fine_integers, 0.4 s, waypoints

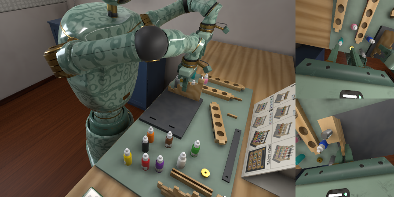R 434 105 892, 0 0 -100, 0 -100 0, 6. L 429 298 987, 0 0 -100, 0 -100 0, 36. Base. Camera 617 -545 1347, -40 67 -63, 85 52 2
43365,10513,89246,-31411,-8,-14,560,42909,29827,98663,31386,-7,16,3646,0,0,0

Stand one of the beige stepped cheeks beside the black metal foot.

43382,10502,88985,-31409,-3,-9,3559,42910,29817,98664,31388,-7,14,3646,18,-17,1
